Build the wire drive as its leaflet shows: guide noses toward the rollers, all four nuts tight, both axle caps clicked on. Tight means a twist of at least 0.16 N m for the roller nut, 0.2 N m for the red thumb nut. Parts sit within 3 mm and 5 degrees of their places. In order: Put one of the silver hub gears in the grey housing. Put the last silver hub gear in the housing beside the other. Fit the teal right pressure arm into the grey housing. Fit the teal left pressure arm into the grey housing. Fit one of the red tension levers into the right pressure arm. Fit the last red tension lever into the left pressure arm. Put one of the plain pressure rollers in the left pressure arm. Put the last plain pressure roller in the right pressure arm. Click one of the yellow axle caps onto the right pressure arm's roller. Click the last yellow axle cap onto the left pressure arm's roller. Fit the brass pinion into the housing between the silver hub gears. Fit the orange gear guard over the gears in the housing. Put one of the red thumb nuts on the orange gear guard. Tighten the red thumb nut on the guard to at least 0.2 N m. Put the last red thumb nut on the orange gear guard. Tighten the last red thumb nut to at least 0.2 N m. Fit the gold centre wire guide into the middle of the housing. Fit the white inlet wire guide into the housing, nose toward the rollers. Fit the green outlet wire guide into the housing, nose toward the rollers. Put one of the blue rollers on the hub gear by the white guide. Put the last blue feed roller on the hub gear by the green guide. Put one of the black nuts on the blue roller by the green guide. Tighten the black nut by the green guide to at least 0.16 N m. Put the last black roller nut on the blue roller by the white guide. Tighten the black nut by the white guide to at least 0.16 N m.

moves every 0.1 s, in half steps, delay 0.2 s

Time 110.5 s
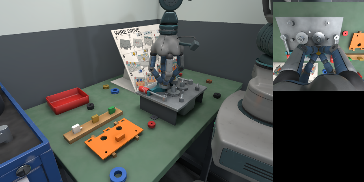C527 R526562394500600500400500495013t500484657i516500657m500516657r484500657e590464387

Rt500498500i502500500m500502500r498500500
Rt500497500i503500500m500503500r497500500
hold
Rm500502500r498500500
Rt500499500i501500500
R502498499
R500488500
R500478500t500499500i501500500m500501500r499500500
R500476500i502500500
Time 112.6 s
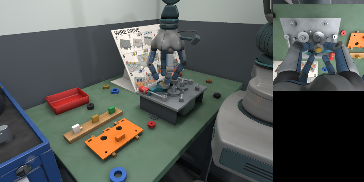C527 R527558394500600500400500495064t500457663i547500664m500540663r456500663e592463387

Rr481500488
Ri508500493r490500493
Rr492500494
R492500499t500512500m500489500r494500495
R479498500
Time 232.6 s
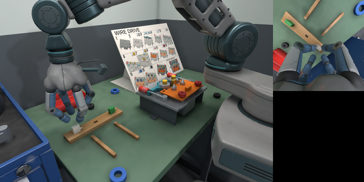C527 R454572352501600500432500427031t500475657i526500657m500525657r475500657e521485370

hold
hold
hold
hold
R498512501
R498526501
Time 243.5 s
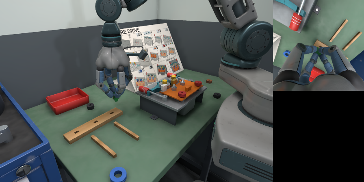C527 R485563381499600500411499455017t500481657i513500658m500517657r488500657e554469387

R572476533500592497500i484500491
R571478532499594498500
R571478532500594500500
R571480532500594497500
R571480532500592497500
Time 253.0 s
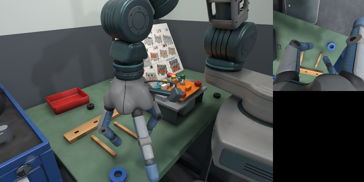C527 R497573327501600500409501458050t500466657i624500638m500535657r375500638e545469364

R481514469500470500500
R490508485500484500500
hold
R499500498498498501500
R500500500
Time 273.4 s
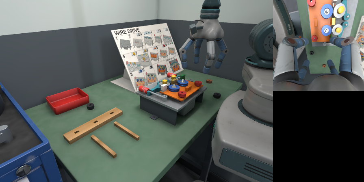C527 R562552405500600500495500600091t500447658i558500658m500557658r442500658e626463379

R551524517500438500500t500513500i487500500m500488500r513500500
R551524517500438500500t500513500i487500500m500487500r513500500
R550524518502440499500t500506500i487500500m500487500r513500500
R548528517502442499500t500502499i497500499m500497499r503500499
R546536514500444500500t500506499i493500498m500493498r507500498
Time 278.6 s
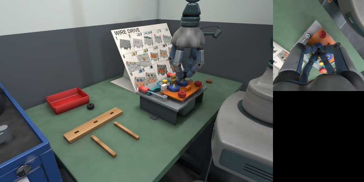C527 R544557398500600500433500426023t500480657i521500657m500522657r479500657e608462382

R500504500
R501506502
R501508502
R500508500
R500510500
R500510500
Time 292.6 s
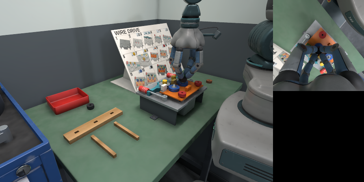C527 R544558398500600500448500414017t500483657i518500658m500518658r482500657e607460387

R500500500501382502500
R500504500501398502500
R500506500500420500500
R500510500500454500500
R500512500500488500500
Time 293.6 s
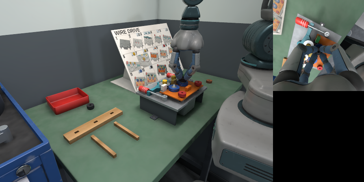C527 R544559398500600500541500409017t500483657i518500658m500518657r482500657e607460388

R500510500499624498500e492500491
R502510499500624500500m500499501r499500501
R500512500500624500500t500498501
R500510500499624498500t500498500m500499500
R501510502499624498500
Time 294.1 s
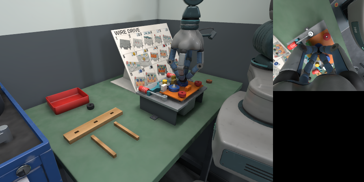C527 R544559398500600500444500417017t500482658i518500658m500518657r482500657e607460386

R501512502499624498500
R501510502500626500500
R501510502500626500500
R500510500500624500500t500500501i499500499r499500500
R500510500499624498500
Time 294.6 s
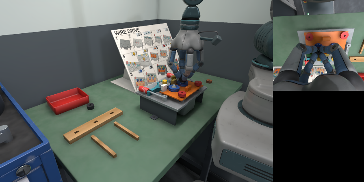C527 R544559398500600500401500511017t500481657i518500658m500518657r482500658e607461386

R501510502499624498500e495504491
R501510502500624500500i499500500m500501500r499500501e497504487
R503510500500624500500
R501510502498624501500
R501510502500624500500
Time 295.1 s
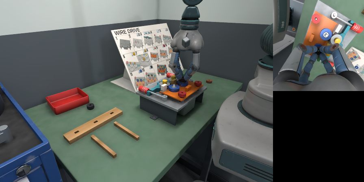C527 R544559398500600500464500593017t500482658i518500657m500518657r482500657e607461384

R500510500500624500500
R501510502500626500500
R501510502500626500500m500500501
R501510502500622500500e495506488
R501510502500604500500
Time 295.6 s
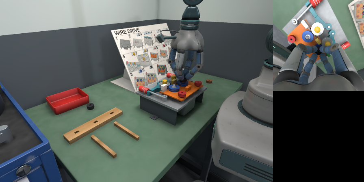C527 R544559398500600500566500575017t500482658i518500657m500518657r482500658e607461383

R500510500500582500500m500499500
R500512500500548500500
R500510500500520500500
hold
Ri498500500
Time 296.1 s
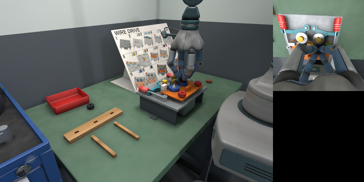C527 R544559398499600500600500506017t500482658i518500657m500518658r482500658e607462381

hold
R500508500500488497500
R500504500500466497500t500499500
R500500500500436500500
R501496502500404500500
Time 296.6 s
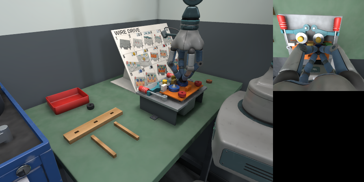C527 R544559398500600500599500515017t500482658i518500658m500518658r482500658e606462382

R500494500500386500500
R500496500500380500500t500501500i500500499r501500500
R500498500500378500500i501500500r501500499
R500500500500378500500m500501500
R500502500500378500500e498500501
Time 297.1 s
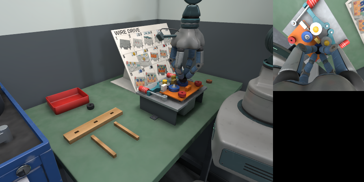C527 R544558398500600500553500585017t500482658i516500657m500517658r481500658e607461383

R500500500500378500500i501500500
R502500499500380500500
R498500501500380500500
R498502501502378499500
R499500498502378499500
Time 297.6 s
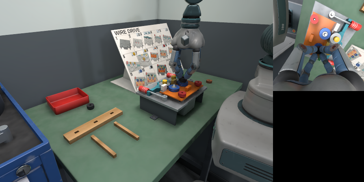C527 R544558398499600500440500580017t500482658i518500657m500518658r482500657e608460385

R500500500500378500500
R500500500500380500500
R502500499500380500500
R500500500502378499500
R500500500502378499500
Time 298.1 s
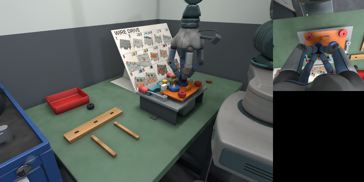C527 R544558398499600500400499495017t500482658i518500657m500518658r482500657e608460386

R500500500502378499500
R500500500500380500500
R500500500500380500500
R500500500500378500500
R500500500500378500500
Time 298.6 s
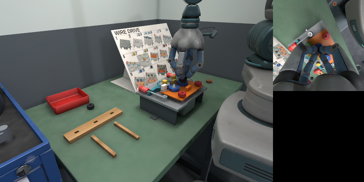C527 R544558398500600500458500409017t500482658i518500657m500518658r482500657e607460387

R500502500500390500500
R499504498500408500500
R499508498501436502500
R500512500501470502500
R501512502500506500500
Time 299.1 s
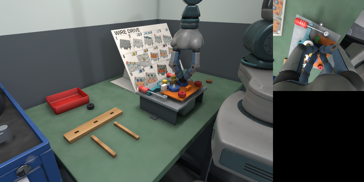C527 R544558398500600500550499413017t500482658i518500657m500518658r482500657e607460387

R500512500500536500500
R500512500502568499500i501500501
R500510500500598500500t500499500
R500510500499616498500
R501512502499624498500r499500501e494502492
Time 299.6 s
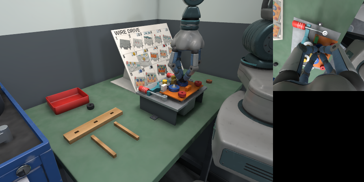C527 R544559398500600501526501403017t500483657i518500657m500518657r482500657e607460388

R501510502499624498500e492502491
R503510500500624500500i501500501m500499500
R500512500500624500500
R500510500500626500500t500499501
R501510502500626500500
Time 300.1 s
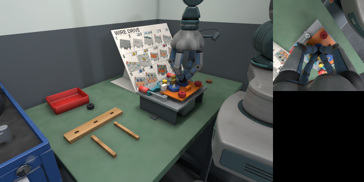C527 R544559398500600500421500439017t500482657i518500657m500518657r482500657e607460386

R501510502499624498500
R501510502499624498500m500500501
R501510502500624500500i502500502
R500510500500624500500
R500512500500624500500r499500501e497504490
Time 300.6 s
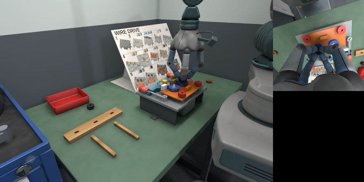C527 R544559398500600500409500542017t500482658i518500657m500518658r482500657e607460386

R501512502500624500500t500505498i493500497m500493497r506500497
R503514500500624500500t500514492i479500488m500479488r521500488
R501516502498624501500t500522487i467500478m500467478r533500479
R501518502500624500500t500521486i468500476m500467476r533500477
R500520500499626498500t500522485i466500474m500466474r534500475
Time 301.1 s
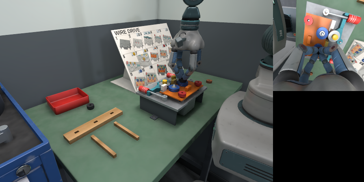C527 R544559398499600500495500600010t500485656i514500656m500514656r485500656e607461384

R500520500499626498500
R500520500500624500500t500523486i465500474m500465474
R500520500500624500500t500523485i465500473m500465473r535500474e494506490
R500520500498614501500e494508487
R500520500498596501500
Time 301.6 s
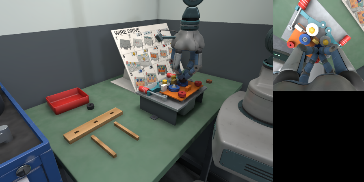C527 R544559398500600501580499559010t500485656i514500656m500514656r485500656e606461384

R500520500500566500500
R500522500500536500500
hold
hold
R500506500
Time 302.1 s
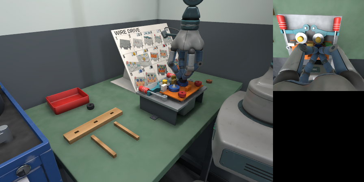C527 R544559398500600501600500507010t500485656i514500656m500514656r485500656e607462382

R497490500499504498500
R483480499500492500500t500516490i475500482m500475482r526500482
R466470497501476502500t500501498i495500495m500495495r506500495
R435464494501448504500t500489502i511500501m500511501r490500501
R420478492498428501500t500483505i517500504m500516504r483500504
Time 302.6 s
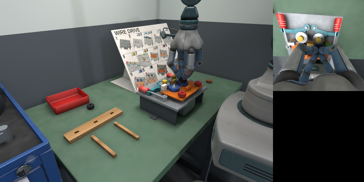C527 R544559398502600500599498512009t500487655i513500656m500515656r485500656e606462382

R413502492501414502500r486500504
R411514491503410503500
R410520489504408502500
R409522491504408502500
R409522491504408502500m500501500e420526504
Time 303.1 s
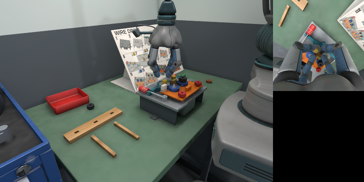C527 R520556396499600501562500579034t500473657i526500657m500526658r474500657e587465388

R411522491504408502500
R413522490505408503500
R410522492505408503500
R409524491506408500500
R410524489507408499500
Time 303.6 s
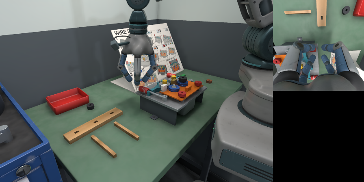C527 R496562394496600503484496599035t500473658i527500657m500527658r473500657e566471389

R409528491507408499500
R410532492506408500500e420544494
R408538494504408499500
R411540494506410498500
R414540494506414498500
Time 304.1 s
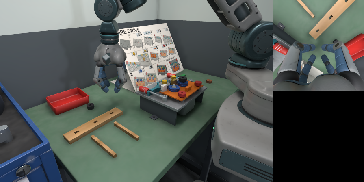C527 R475569392495600504421494561035t500473658i527500657m500527658r473500657e548478389

R424534493504424499500
R445524497503444500500
R466516497503466500500
R484508500503484500500
hold
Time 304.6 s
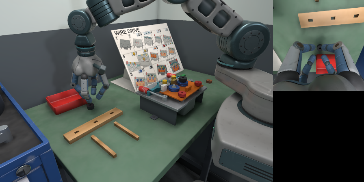C527 R456577391495600504400495501035t500473658i527500657m500527658r473500657e529489388

hold
hold
R500500500500500500500
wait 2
R499512498
R499524498
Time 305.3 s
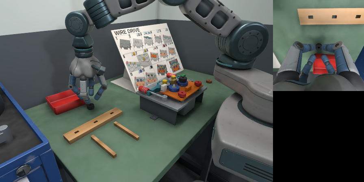C527 R455578391495600505400495496035t500473658i527500657m500527658r473500657e527490387

R500532500
R500532500
R500530500
R500524500t500505500i495500500m500495500r505500500
R498514501500498500500
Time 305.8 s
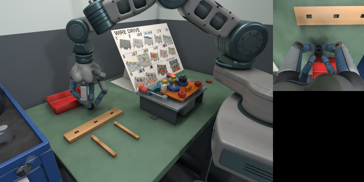C527 R455583391495600505400495496035t500473658i527500657m500527658r473500657e525492387

Rt500505500i495500500m500495500r505500500
Rt500505500i495500500m500494500r505500500
Rt500502499i497500499m500496499r503500499
Rt500506497i491500496m500491496r509500496
Rt500509495i486500492m500485492r515500492
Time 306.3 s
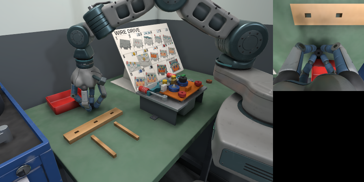C527 R454587391495600505400495495026t500478658i523500658m500523659r478500658e524494387

Rt500510495i485500492m500484492r515500492
Rm500485492
hold
R500490500
R502476499
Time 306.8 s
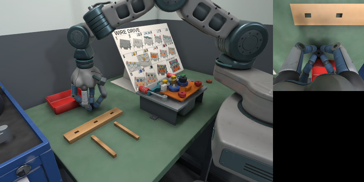C527 R454587391495600505400495496023t500479657i521500657m500521657r479500657e524494387

R509464498500494500500e521484500
R521460498500482500500e531480503
R546458498502464499500
R568454497503444497500
R590452495503426495500
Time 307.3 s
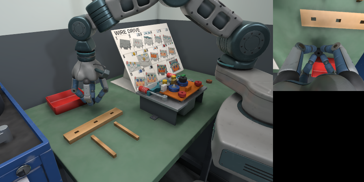C527 R459578390495600504402495483023t500479657i521500657m500521657r479500657e531489387

R601448496503416495500
R607452496502410493500
R607456496499408493500
R605462495498408494500
R605466498498410494500
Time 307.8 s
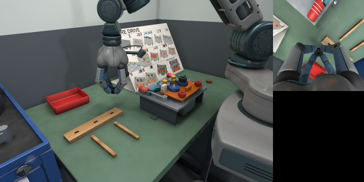C527 R482567389495600504433499426023t500479657i521500657m500521657r479500657e549477388

R605470498495410494500e590472505
R604470499495410494500
R605472498495410497500
R605474498493410498500
R600482497494412500500
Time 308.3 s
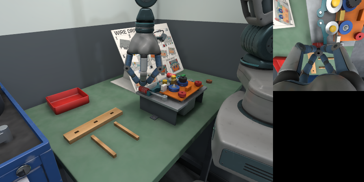C527 R509559388497600498507498400023t500479657i521500657m500521657r479500657e574467389

R592494498497420500500
R573504496497436500500
R550508497497458500500
R526508499500476500500
R511504501
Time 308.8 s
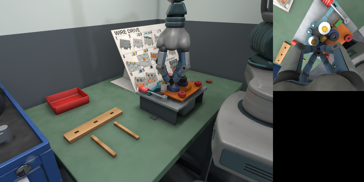C527 R532557387500600493570495429023t500479657i521500657m500521657r479500657e598461387

hold
R500500500499500498500
hold
hold
hold
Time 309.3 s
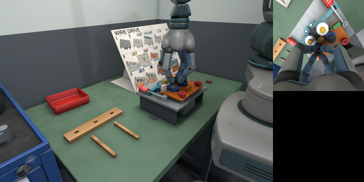C527 R534557387500600493574495432023t500479657i521500657m500521657r479500657e598461387

R502502499501500502500
R500504497
R500504497
R499506498
R500508500
R500510500
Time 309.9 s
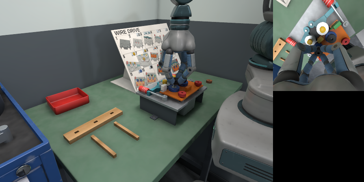C527 R534558387500600494574496432023t500479657i521500657m500521657r479500657e598461387

R500510500
R500510500
hold
R500504500498500501500
hold
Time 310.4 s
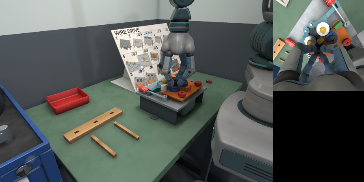C527 R534561387500600494573496432023t500479657i521500657m500521657r479500657e597461387

hold
Rt500507497i489500495m500489495r511500495
R500500497t500502499i496500498m500496498r504500498
R500492497t500499500i501500500m500501500r499500500
R502484499t500497500i503500500m500503500r497500500
R500482500503500500500m500503500r497500500
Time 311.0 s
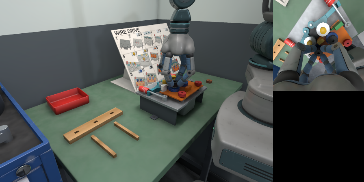C527 R534561387499600493573496432024t500478657i522500657m500521657r479500657e598461387

R500484500504500499500i501500500m500496500r499500500
R499490498506500498500m500496500r499500500
R499494498509500498500t500499500i501500500
R502498499507500499500t500504498i493500497m500494497r507500497
R502500499506500500500t500515493i477500489m500479488r523500489
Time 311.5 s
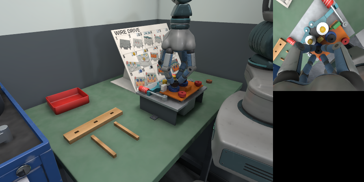C527 R534557387500600497574498432026t500476657i525500657m500520657r476500657e599461387

R500508500t500503501i497500501m500499501r503500501
R500516500502504499500t500499503i502500504r498500504
R498514501500524500500t500496504i505500505r494500505
R498508501500550500500t500503499i495500498m500497499r506500498e498504491
R498508501500582500500t500514492i478500487m500483490r522500487e498506488
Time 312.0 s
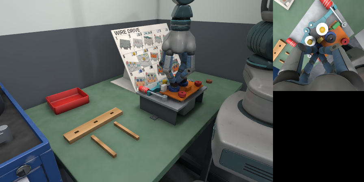C527 R534558387500600500573500432012t500481656i516500655m500512654r484500656e598461387

R498508501500608500500t500518489i472500482m500477485r528500482
R500508500500620500500t500512493i479500487m500483490r521500487
R500508500500622500500t500510495i482500490m500495498r518500490
R500508500500622500500t500509496i483500491m500501502r516500491
R502508499500622500500t500508497i485500492m500502503r515500492
